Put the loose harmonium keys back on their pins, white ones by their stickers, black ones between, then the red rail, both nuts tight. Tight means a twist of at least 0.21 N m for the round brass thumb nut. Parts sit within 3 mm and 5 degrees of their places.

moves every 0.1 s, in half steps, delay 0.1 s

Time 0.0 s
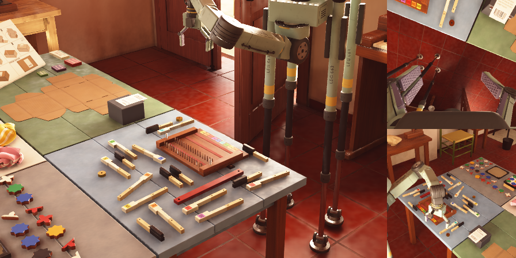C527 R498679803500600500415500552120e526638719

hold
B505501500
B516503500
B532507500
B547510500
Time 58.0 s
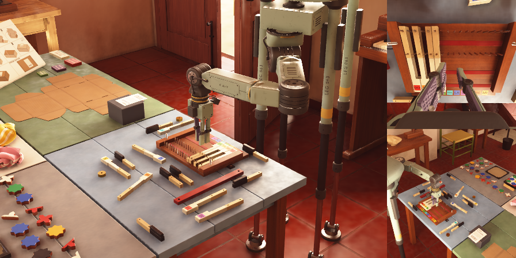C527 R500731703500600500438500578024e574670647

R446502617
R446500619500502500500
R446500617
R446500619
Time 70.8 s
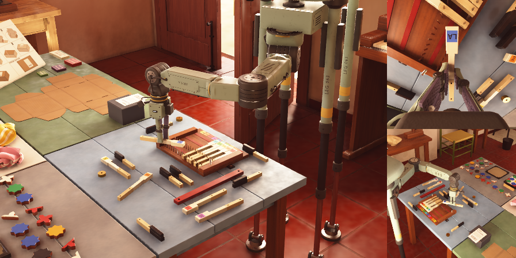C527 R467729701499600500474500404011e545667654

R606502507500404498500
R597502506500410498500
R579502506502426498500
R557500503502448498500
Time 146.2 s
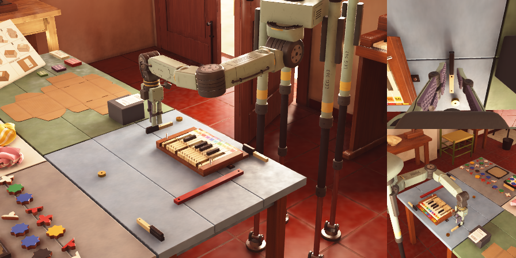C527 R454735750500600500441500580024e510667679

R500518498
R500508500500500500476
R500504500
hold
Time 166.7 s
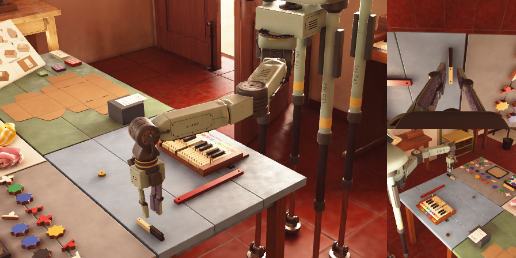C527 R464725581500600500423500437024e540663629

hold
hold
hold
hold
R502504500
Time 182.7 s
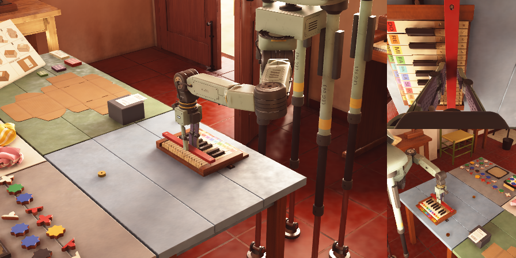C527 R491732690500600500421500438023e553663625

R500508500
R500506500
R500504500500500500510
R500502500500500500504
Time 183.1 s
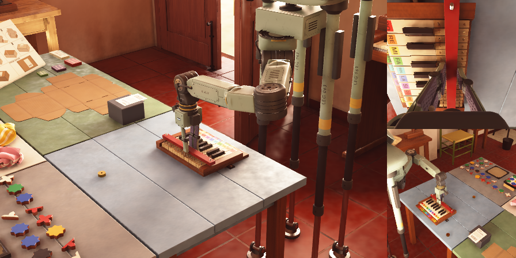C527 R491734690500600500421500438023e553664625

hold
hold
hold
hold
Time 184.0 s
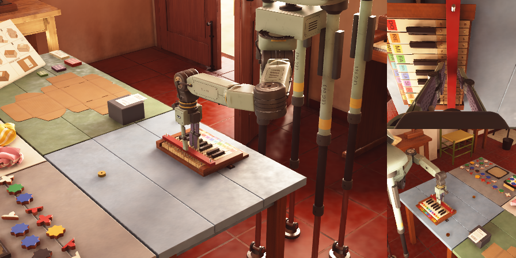C527 R490731691500600500423500437027e552662626

R487498590500466500500
R485500609500460500500
R482500619500456500500
R481500623502454500500e377516567
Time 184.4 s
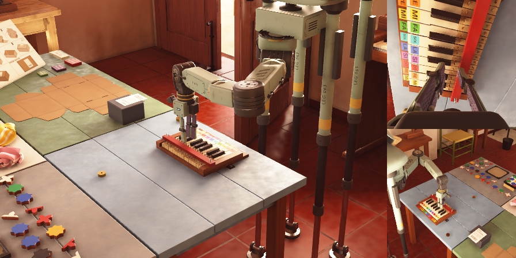C527 R488730708500600499438500422031e534662631

R483500623502454502500e384516577
R483500623502456502500e392512586
R481500621500456502500e397506595
R481500623500454500500
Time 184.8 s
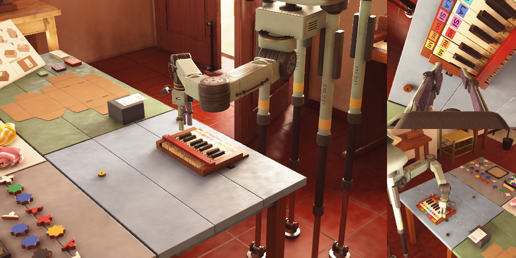C527 R484730733500600500466500406040e509665647

R482500619502454500500
R484500619502456502500
R485504609502460502500
R488512584500468500500
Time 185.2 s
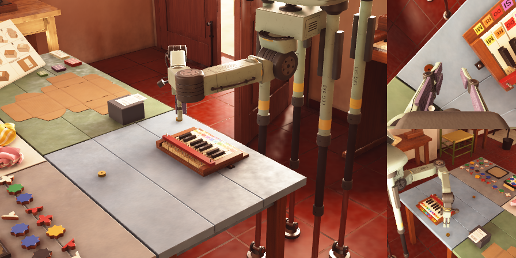C527 R481730755500600500494500400040e492666669

R491518556500478500500
R493516527
R497510510502496502500
hold
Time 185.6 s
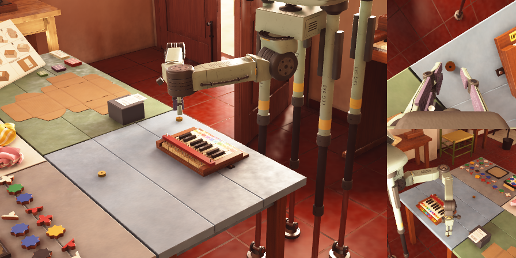C527 R479733772501600499514499401040e485667682

hold
hold
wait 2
R498502500
R498508500
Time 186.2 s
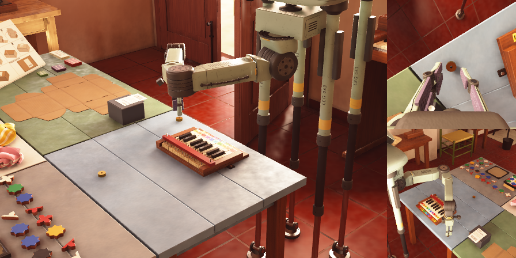C527 R479734772500600500515500401040e485667682

R500518500
R500528500
R500532502
R500532502
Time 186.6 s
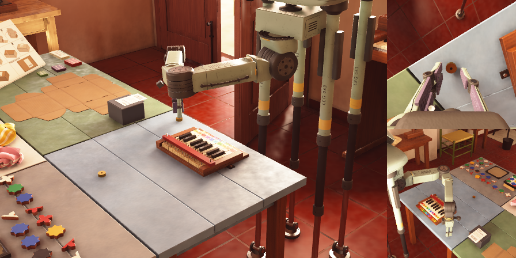C527 R478737772500600500515500401040e485669682

R500522500
R500510500500500500460
R500502500
R500502500
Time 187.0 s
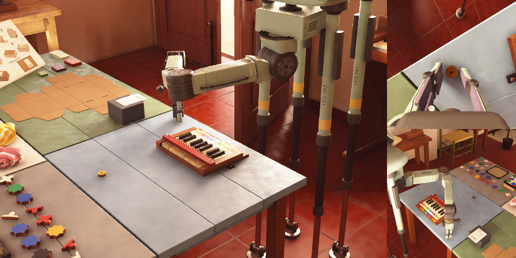C527 R478742772500600500515500401040e485671682

hold
hold
hold
hold
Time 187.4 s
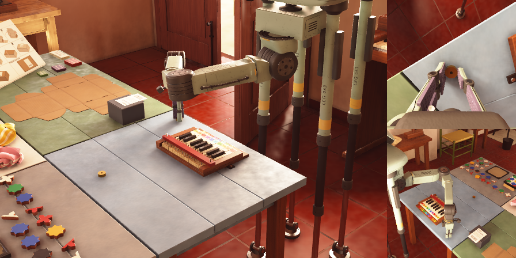C527 R478742772500600500515500401026e485671682

hold
R500494500
R500482498
R499456494500498500500
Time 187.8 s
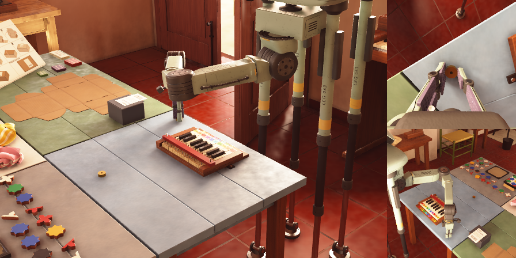C527 R478742772500600500515500401026e485671682

R498434486500490500500
R494428465500472500500
R488442439500452500500e527480440
R481464408500430500500
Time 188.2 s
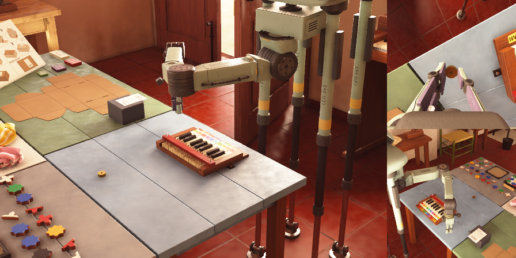C527 R478730769500600500523500403026e487665679

R478484390500416500500
R477496380500408498500
R477500376500404498500
R477500376498404500500
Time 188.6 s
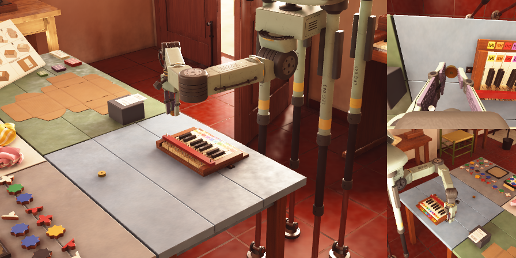C527 R474725747500600501572501430026e498664660

R477500382498410500500e574502427
R482500403498426500500
R485502427500444500500
R491506459498468500500
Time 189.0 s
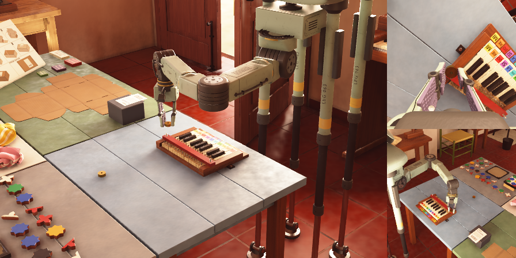C527 R469725724500600501599500485026e513664644

R496510482498486498500
R500510496
R500508498500500500500
R500504500
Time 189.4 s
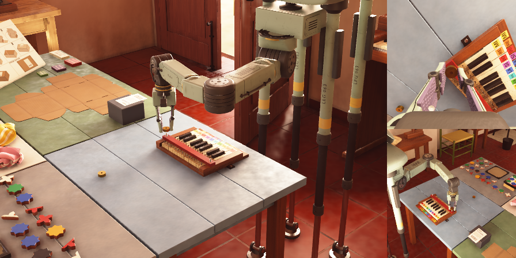C527 R468727718500600499600500501026e516664642

hold
hold
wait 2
R500502502
R500504502
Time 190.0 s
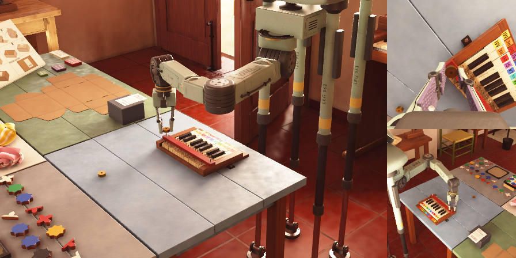C527 R468727718500600500600500500026e516665642

R500508502
R500510500
R500512500
R500512500
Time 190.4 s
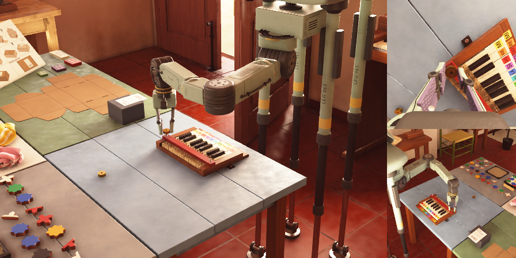C527 R468729718500600500600500500026e516665642

R500512500
R500508500
hold
hold
R500504502502524500500
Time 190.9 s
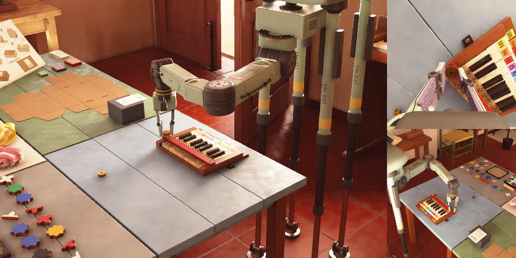C527 R468731718500600500600500500026e516666642

R500504502502554500500
R500504502500584500500
R500504502500604500500
R500504502500614500500e500502500
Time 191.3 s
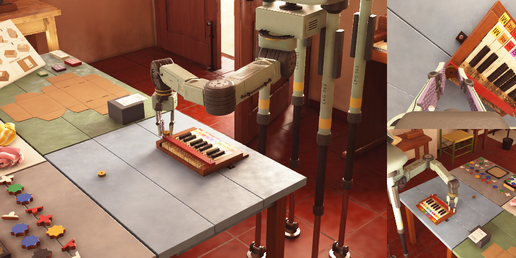C527 R468731718500600500595500468026e516666642

R500504502502616500500
R500504502502620500500
R500504502500620500500
R500504502500618500500e498502500
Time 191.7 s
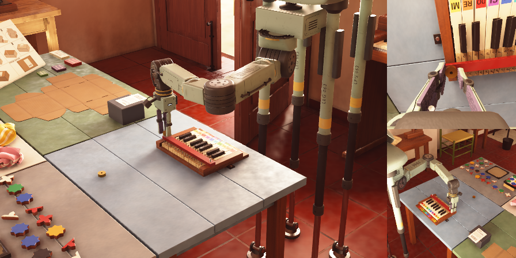C527 R468731718500600500541500409026e516665642

R502504502500620500500
R502504502500620500500
R502504502500616498500
R502504502500618498500
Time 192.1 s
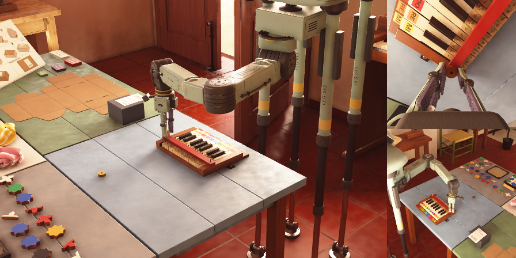C527 R468731718499600500461500408026e516664642

R502504502500618500500
R502504500500618500500
R502504500500618500500e500504500
R502504500500618500500
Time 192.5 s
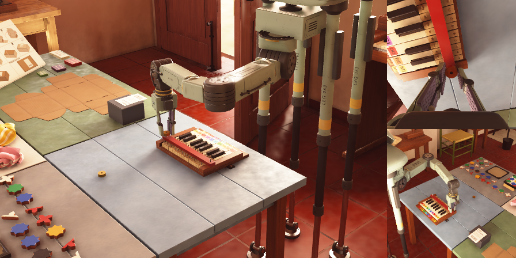C527 R468731718500600500405500468026e516663642

R502504500500616500500
R502504500500616500500
R502504500500616500500e498502500
R502504500500620500500
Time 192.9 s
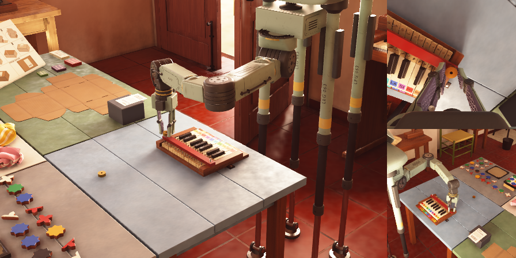C527 R468731718500600500412500547026e516663642

R500504500500618500500
R500504500500618500500e500502500
R500504500500616500500
R500504500500616500500
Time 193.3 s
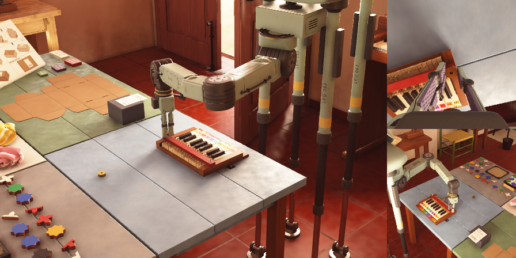C527 R468731718500600500467500594026e516663642

R500504500500614500500
R500504500500598500500
R500504500500572500511
R500504500500516500500
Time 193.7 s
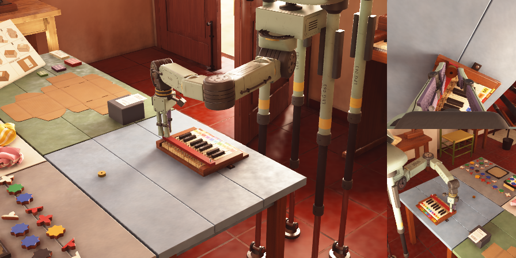C527 R468731718500600500545500590026e516662642

R500502500500464500500e500508500
R500500500500420500500
R500500500500398500500
R500500500500388500500
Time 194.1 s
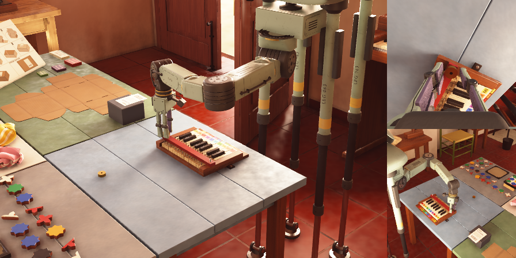C527 R468731718500600500536500593037e516663642

R500500500500386500500
R500500500500384500500
R500500500500384500500e500506500
R500500500500382500500
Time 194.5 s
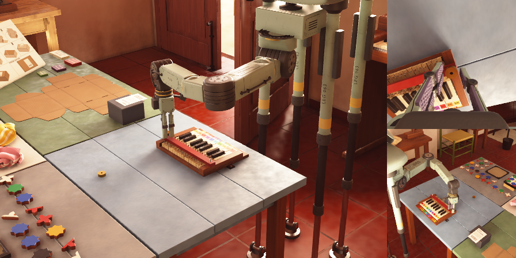C527 R468732718500600500458500591037e516662642

R500500500500382500500
R500500500498386500500
R500498500498382500500
R500500500500384500500
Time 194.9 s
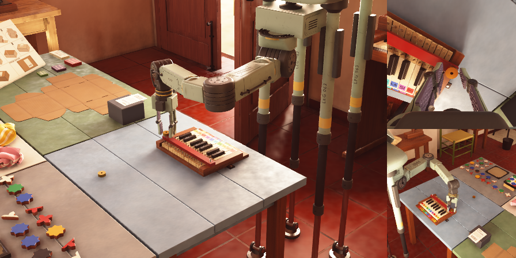C527 R468731718500600500404500529037e516663642

R500500500500382500500e502510498
R500500500500384500500
R500500500500382500500
R500500500500382500500
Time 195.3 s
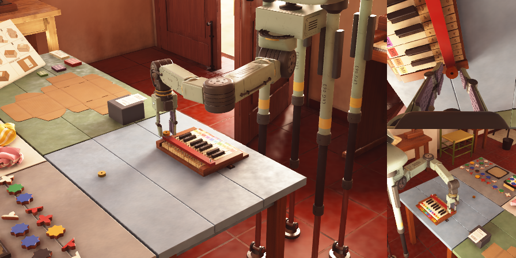C527 R468731718500600500413500450037e516664642

R500500500500382500500
R500500500500382500500
R500500500500382500500
R500500500500386500500e500508500
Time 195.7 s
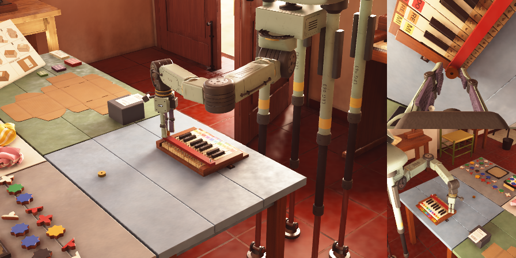C527 R468731718500600500480500402037e516664642

R500500500500386500500
R500500500500386500500
R500498500500384500500
R500500500500384500500e500508500
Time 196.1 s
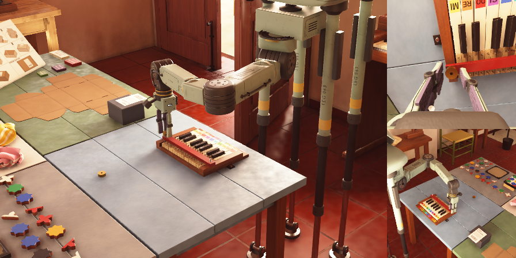C527 R468731718500600500558500419037e516665642

R500500500500384500500
R500500500500402500500
R500498500500428500463
R500500500500462500500
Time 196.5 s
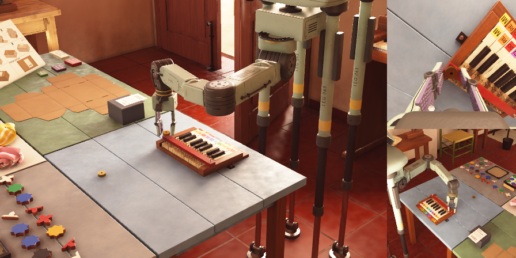C527 R468731718500600500599501483037e516666641

hold
hold
hold
R500500500500526500500
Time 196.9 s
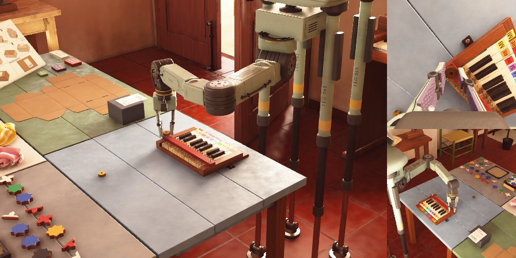C527 R468731718499600500600501500026e516666641

R500500500500554500500
R500500500500584500500
R500500500500604500500
R500500500500614500500
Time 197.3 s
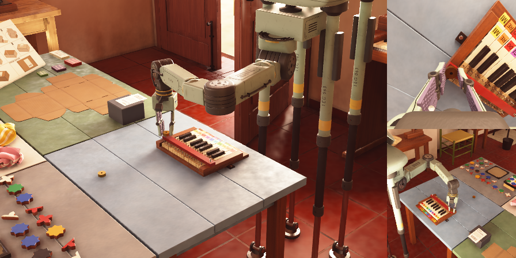C527 R468731718500600500594500467026e516666641

R500500500500618500500
R500500500500618500500e498504502
R500500500500618500500
R500500502500616500500
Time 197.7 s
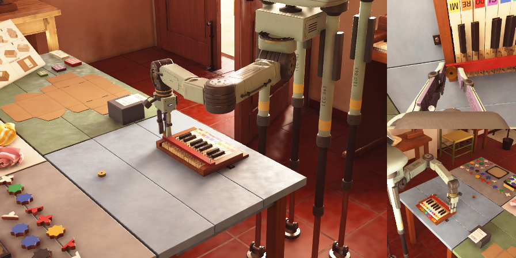C527 R468731718500600500540500408026e516665641

R500502502500618500500
R500502502500618500500
R500502502500618500500
R500502502500616500500
